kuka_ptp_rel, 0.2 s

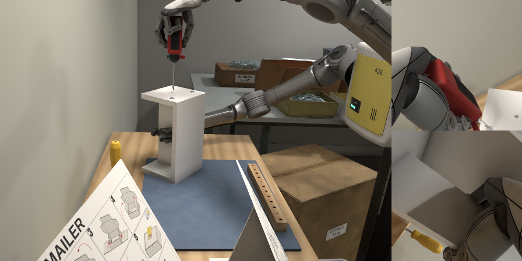R joints 42 34 -38 56 -34 60 -10, 771 -118 139, 77 64 -3, -64 77 -1, 20, tips 15 24 131, 23 66 131, 6 54 130, -11 64 130. L joints 119 33 -87 79 87 -72 75, 734 -64 459, 1 -8 -100, -100 1 -1, 35, tips 14 -25 133, 25 -76 135, 7 -76 135, -11 -46 60. Torso joints 682. Base. Camera 805 1023 590, -13 -93 -35, -99 12 6

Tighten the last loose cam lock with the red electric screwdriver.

R: PTP_REL {A1 -0.02, A2 0.01, A3 0.01, A4 0.05, A5 -0.01, A6 -0.02, A7 0.01}
R: GRIP(4.7)
L: PTP_REL {A1 -0.26, A2 0.09, A3 -0.40, A4 0.33, A5 -0.52, A6 0.01, A7 0.79}
L: GRIP(20.7)
